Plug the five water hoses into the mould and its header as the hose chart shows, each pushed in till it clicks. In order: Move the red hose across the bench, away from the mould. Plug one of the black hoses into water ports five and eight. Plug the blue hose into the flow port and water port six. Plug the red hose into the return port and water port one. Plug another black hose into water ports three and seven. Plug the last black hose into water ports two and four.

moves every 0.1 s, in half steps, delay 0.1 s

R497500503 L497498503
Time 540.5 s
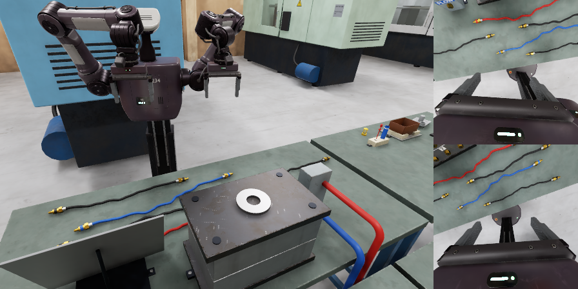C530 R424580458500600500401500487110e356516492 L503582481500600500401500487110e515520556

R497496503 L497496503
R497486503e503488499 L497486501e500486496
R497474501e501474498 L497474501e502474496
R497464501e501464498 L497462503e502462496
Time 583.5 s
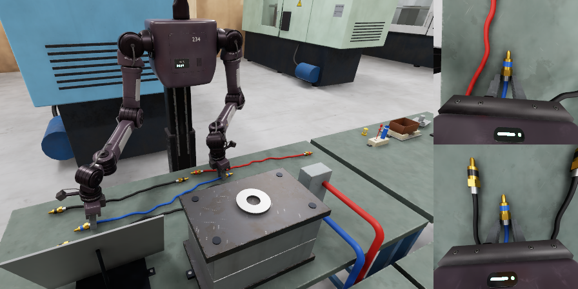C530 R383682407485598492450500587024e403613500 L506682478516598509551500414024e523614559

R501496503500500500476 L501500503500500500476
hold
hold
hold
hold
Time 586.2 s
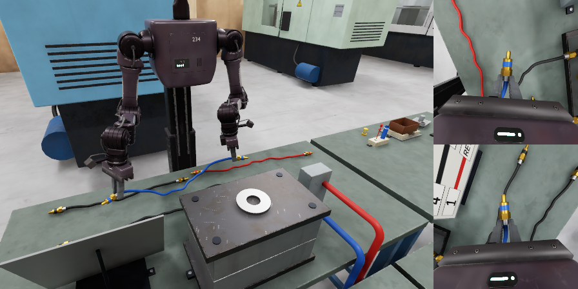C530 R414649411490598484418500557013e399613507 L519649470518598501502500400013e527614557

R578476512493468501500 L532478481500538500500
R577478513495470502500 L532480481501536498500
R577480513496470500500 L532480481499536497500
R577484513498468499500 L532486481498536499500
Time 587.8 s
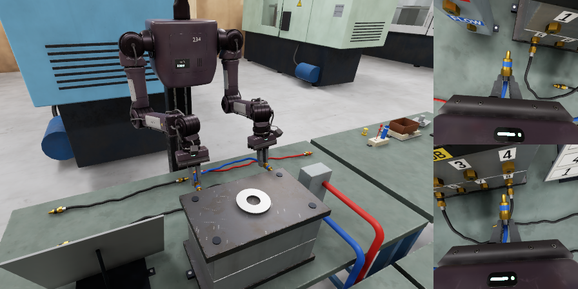C530 R483645422512597477407503463013e417613500 L547645451511597480410501457013e518613545

R506498502 L502498501500504500500
hold
hold
hold
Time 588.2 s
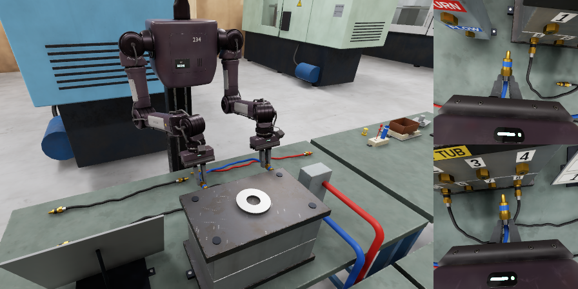C530 R485645422513597477408503461013e418613500 L548645450510597480408501460013e518613545

R499498502500498500500
B500504500
B500515500
B500529500
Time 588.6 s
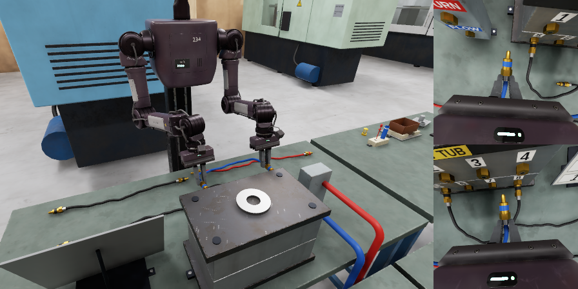C530 R485645422513597477408503460013e418613500 L548645451510597480408501460013e518613545

R508498508 B500541500
B500547500
B499547500
B499541499
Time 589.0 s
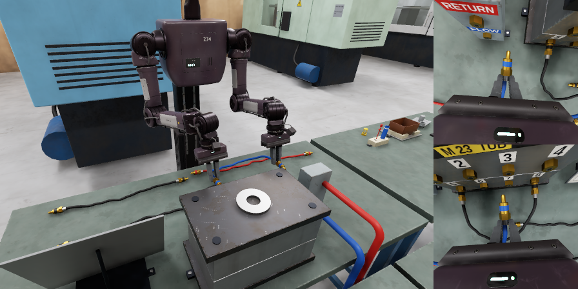C530 R500645429513597477408503460013e433613506 L563645457510597480408501460013e533613551

B500530499
B500515500
hold
hold
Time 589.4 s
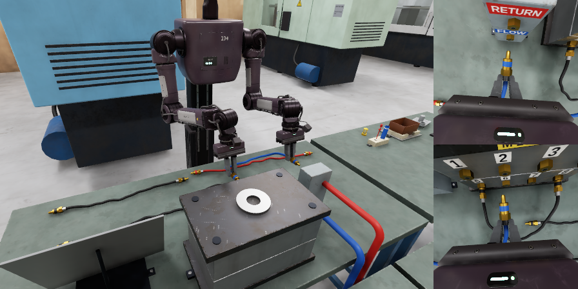C530 R513645435512597477408502460013e445613513 L577645463510597479408501460013e546613557

hold
hold
hold
hold
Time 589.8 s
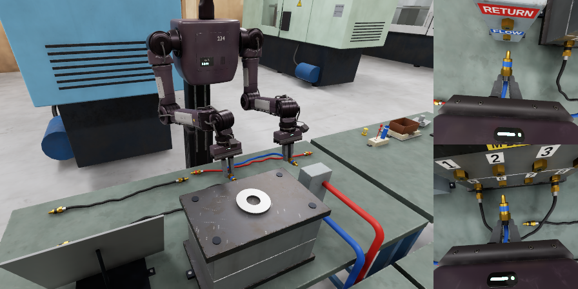C530 R511645434513597477408503460013e445613512 L574645462510597480408502460013e545613556

hold
hold
hold
R501522494503500503500 L501522494502500501500
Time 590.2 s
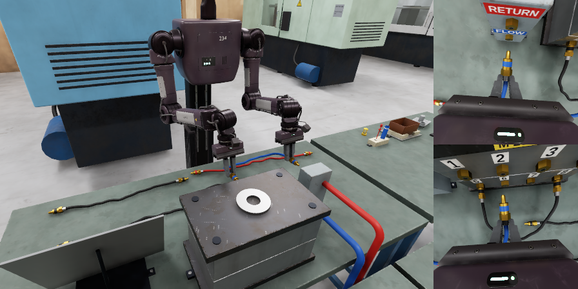C530 R512645435513597477408503460013e445613512 L576645463510597480408501460013e545613557

R506550487508500506500 L506550485503500503500
R511574481508500506500 L512574477503500503500
R512582477508500508500 L514584473503500503500
R508570477 L511570479
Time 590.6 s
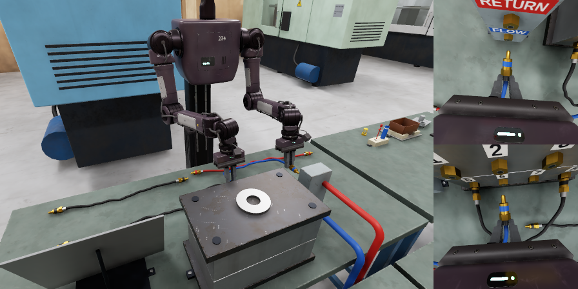C530 R513657431508598483408501460013e449611507 L577658458508598482408500461013e551612554

R505550483 L507548483
R503526488 L503524488
R503508488 L502510490
R505500489 L503500488
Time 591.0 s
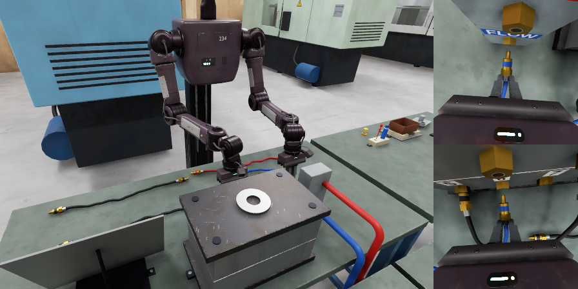C530 R515667427507598484408500460013e452610504 L579667454507598482408500460013e554611551

R505500489 L506498487
R506498485 L506498487
R506498485 L506498485
R508496482 L506498481498500499500
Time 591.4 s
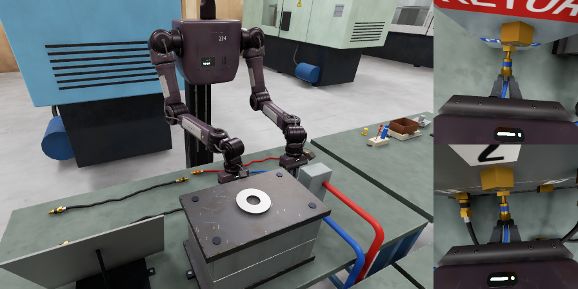C530 R516668424507598484408500461013e453609502 L580668452507598482408500460013e555610549

R512494472495498496500 L511496474496500498500
R516494463 L515496465494500498500
R519494460493500497500 L517496460
R522494455491500496500 L520494454492498499500
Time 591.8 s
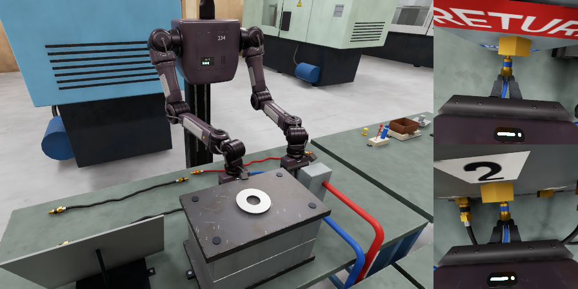C530 R517668422507599485408500460013e456607499 L581668450508598483408500461013e556608545

R523494451490500493500 L521494450490498498500
R522494455
hold
hold
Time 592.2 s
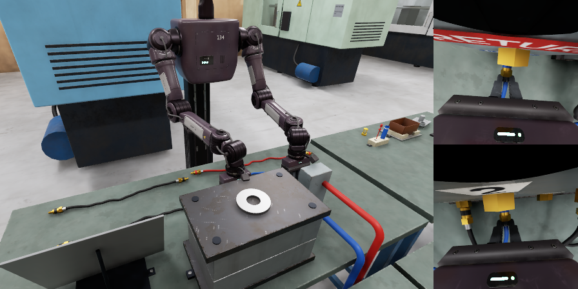C530 R517668421506599484408500460013e458605496 L582668449507598484408500461013e557606541

R511496481494500498511 L511496481493500497511
R503498497496498498500 L503498497496500498500
R501498503496498498500 L502498501
R499498502 L499498502
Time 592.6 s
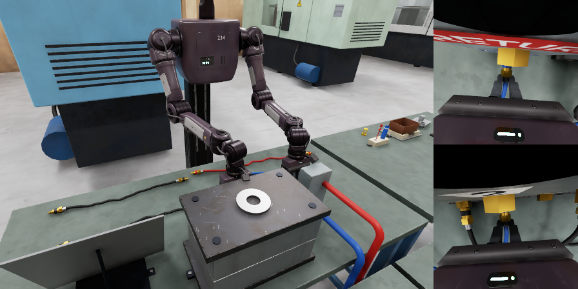C530 R518668421506599485408499460017e457606498 L582668449507599484408500461013e557608543

hold
R497490501 L502492501
R490468502 L505470509
R481444505 L510444517
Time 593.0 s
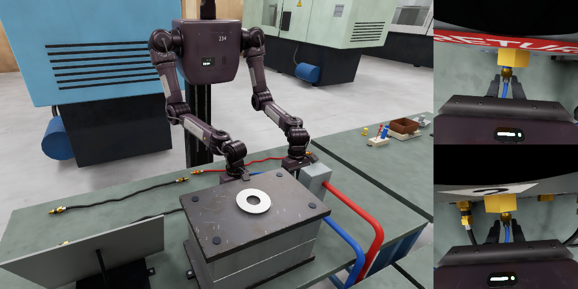C530 R518668421506599484408499460024e455607499 L582668448507598483408500461025e556609545

R466428524500502500500 L511426541500498500500
R452428545500506500500 L508428569504494502500
R453448558500520500500 L515446581502482501500
R458474562500532500500 L528472582502472501500
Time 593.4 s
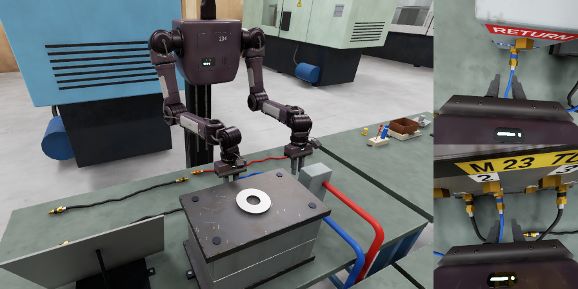C530 R510653427506598483407500463024e448612507 L585653459508598484410500457024e549612553

R468490558500536500500 L536490574502468501500
R473496552502538501500 L539496567502466501500
R476496551502538501500 L537496566500466500500
R475496553502538501500 L535496565501468498500
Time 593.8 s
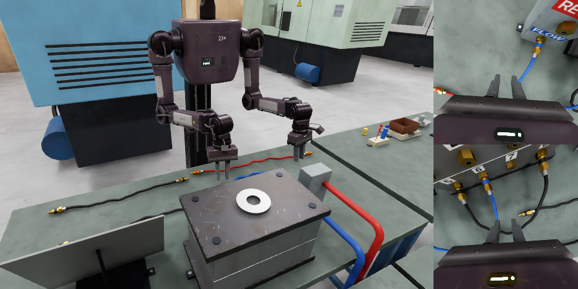C530 R503650439502598482400500490024e438613512 L592650475510599487423500436024e546614562

R472496555503538499500 L534496567501468498500
R473496554501538498500 L534494569500466500500
R473496552500538500500 L534494569500466500500
R473496552502536501500 L533496564500468500500
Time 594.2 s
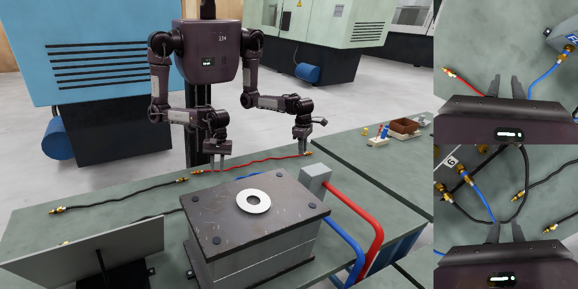C530 R498650449498599483401501516024e431613514 L599650487514598489439500421024e545615568

R476496551502536501500 L535496565500468500500
R475496553500538500500 L533496564502468501500
R473496552500538500500 L533496566502468501500
R473496554500538500500 L535494565501468498500
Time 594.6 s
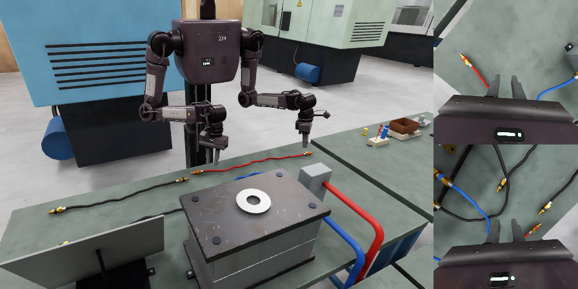C530 R493649461493599485410500543024e421612514 L607649502515599493460500408024e542615573

R475496554500538500500 L534496567501468498500
R475496553500536500500 L533494566500466500500e494500508
R475496553500536500500 L533496566500466500500e494500504
R475498553500538500500 L532498564500468500500
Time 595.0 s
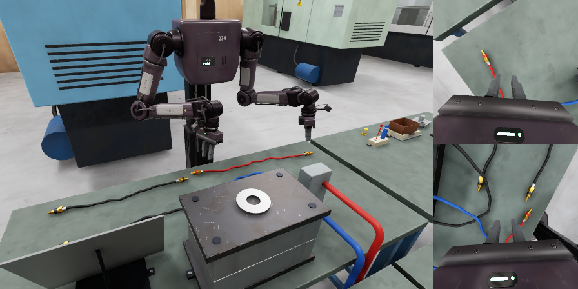C530 R487648474489599487428501569024e411609513 L616648518517599498488500401024e540615577

R479504550500538500500 L528504558501468498500
R482514547500538500500 L522514546501468498500
R488532543500538500500 L509530530501468498500
R495546537499536502500 L496544514501468498500
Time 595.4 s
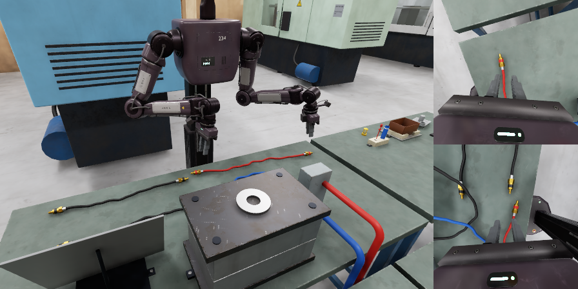C530 R483649483486598490448501586024e407607512 L621650528517598501509500400024e540615579

R498548530501530503500 L489546504501472498500
R499538522502524501500 L491538501501480498500
R499520513 L493522501500490500500
R498506506500504500500
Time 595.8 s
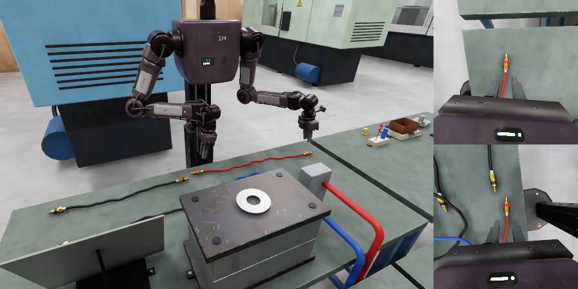C530 R483660490482598495471500596024e407607514 L620660530517598506530501405024e542614585

R499500502
hold
hold
hold
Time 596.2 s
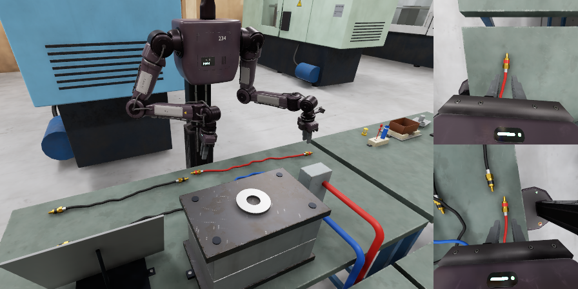C530 R483660490482598495471500596024e408608514 L620660530517598506531500405024e542614585

R497498501 L498498499
R496500500 L496496498
hold
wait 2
R497522501 L497522501
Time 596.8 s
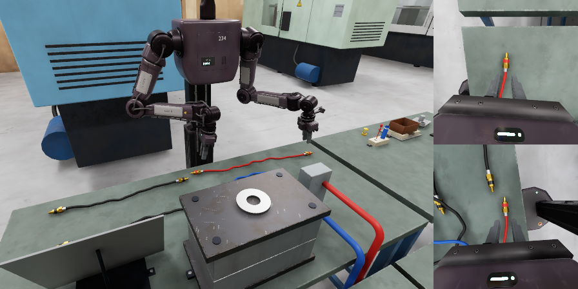C530 R483660490482598495471500596024e407607515 L620660530517598506531500405024e542614585

R497548501 L497548501498498499500
R497570501 L499570502
R498580499 L499580502
R497570501 L497570501501500498500
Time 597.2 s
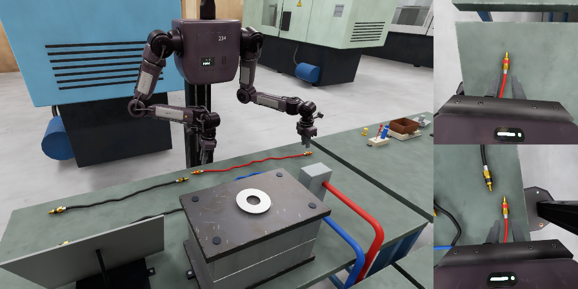C530 R482672490482598495471499596024e410610522 L620672530517598506532500405024e542614586

R497550501 L497550501
R498530499 L497530503
R499516502 L497516501
R497506501
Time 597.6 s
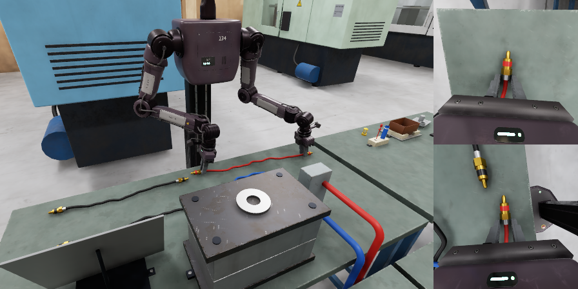C530 R482682489482598495471500596024e413611526 L620682530518598506531500405024e543613586

hold
hold
R499498502500500500476 L497498501500500500476
hold
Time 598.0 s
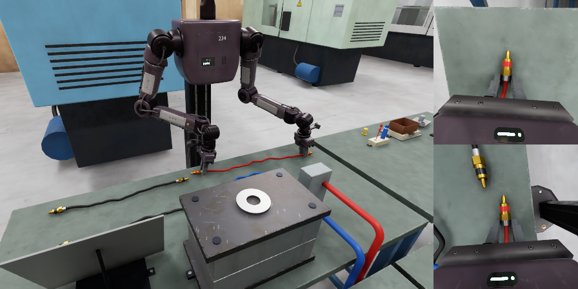C530 R482682489482598495471500596024e413611526 L620682530518598506531500405024e544613586

hold
hold
hold
hold
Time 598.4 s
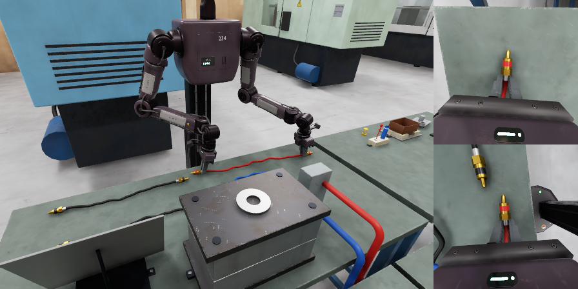C530 R482682489482598495471500596013e413611526 L620682530518598506531500405013e544613586

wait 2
R501472498 L498472499
R502442496498498499500 L495442496500502500500
R502418494500494500500 L492416492500506500500
R507406490500490500500 L488402486500510500500
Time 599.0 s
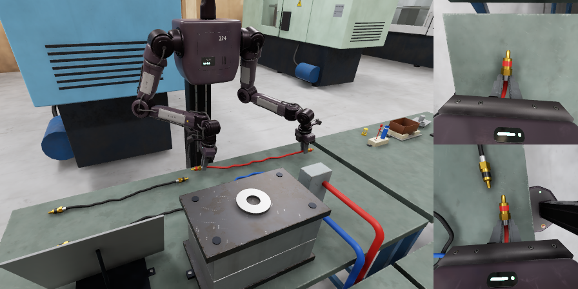C530 R483674489483598494470500595013e411610522 L619674529518598506530500405013e543613587

R518406477500478500500 L480404470500518500500
R529418467502468501500 L472418453500528500500
R535444463502464501500 L468444447500532500500
R538466462500464500500 L469466445500532500500
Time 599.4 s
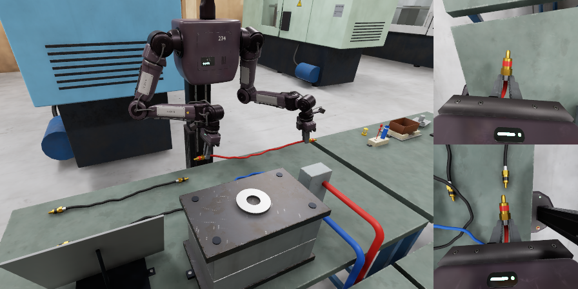C530 R488655483484598491453500588013e411609512 L615655521519598502514500401013e543614585

R536476461498464499500 L466476446500532500500
R536476461498464499500 L466476446500532500500
R534478462500464500500 L466476446500532500500
R534476462500462500500 L466476446500532500500
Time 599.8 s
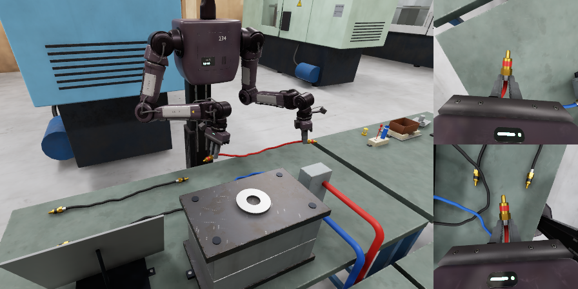C530 R496650474487598487430500572013e419610509 L608650509519598498490500401013e544614582

R535478463498462499500 L466478446500532500500
R536476461498464499500 L466478446500532500500
R535478463500464500500 L466478446498534499500
R535478463500464500500 L466476446498532499500
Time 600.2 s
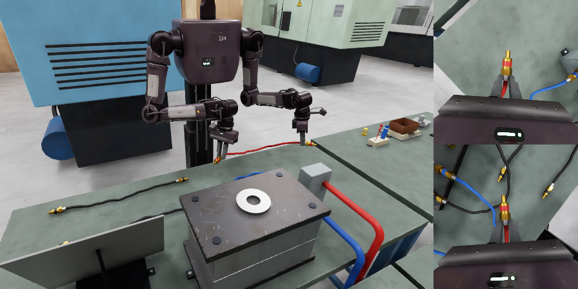C530 R506645464491598483411500546013e430612507 L600645495518598493462500407013e546615574

R535480463498464499500 L466478448496532498500
R536480461499464497500 L466480446495532496500
R535482463499462497500 L466482446496532494500
R535482463498462499500 L466482446496532494500
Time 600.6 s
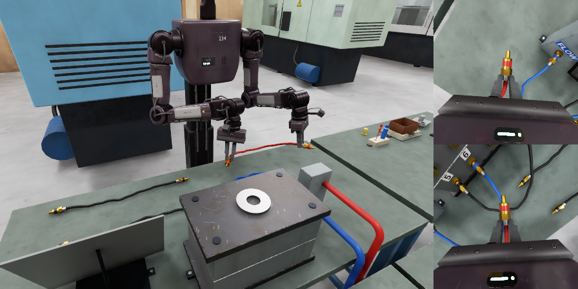C530 R514641455497598481402501519013e439612506 L593641483518597486441500420013e547615568

R537482464496464500500 L466482446493532495500
R537484464494464498500 L467482445492532492500
R535484463493464497500 L466482446492532492500
R535482463493464497500 L467482449494532493500
